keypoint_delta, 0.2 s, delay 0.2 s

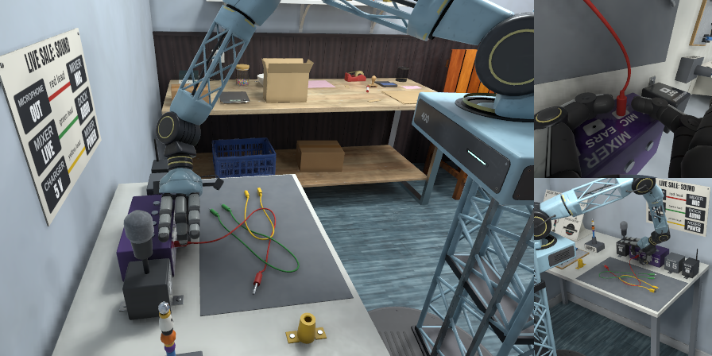R -177 533 653, 12 75 -65, 13 -66 -74, 22, tips 0 -24 158, 30 125 157, 0 22 160, -30 124 157. Base. Camera 572, 1 48 88, 100 -3 0

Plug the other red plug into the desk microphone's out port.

R514483508494507508500503500t500500500i500500500m500501500r500501500 B500500500
